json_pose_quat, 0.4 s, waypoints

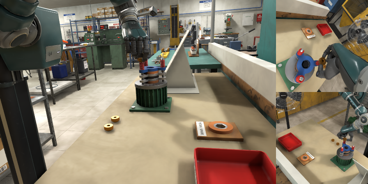R 457 -90 171, 1 0 -100, 33 -94 0, 15, tips 17 26 107, 18 67 108, 6 44 74, -10 40 66, -22 39 59. Base. Camera 484 -772 264, -6 96 -28, 100 5 -7
{"arm": {"position": [0.457, -0.090, 0.171], "rotation": [0.001, -0.986, -0.169, -0.003], "gripper": 0.015, "thumb": [0.017, 0.026, 0.107], "index": [0.018, 0.067, 0.108], "middle": [0.006, 0.044, 0.074], "ring": [-0.010, 0.040, 0.066], "little": [-0.022, 0.039, 0.059]}, "base": [0.000, 0.000, 0.000]}

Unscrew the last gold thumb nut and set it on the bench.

{"arm": {"position": [0.456, -0.090, 0.170], "rotation": [0.001, -0.994, -0.113, 0.001], "gripper": 0.000, "thumb": [0.020, 0.049, 0.095], "index": [0.023, 0.044, 0.094], "middle": [0.006, 0.044, 0.071], "ring": [-0.010, 0.040, 0.063], "little": [-0.021, 0.039, 0.057]}}
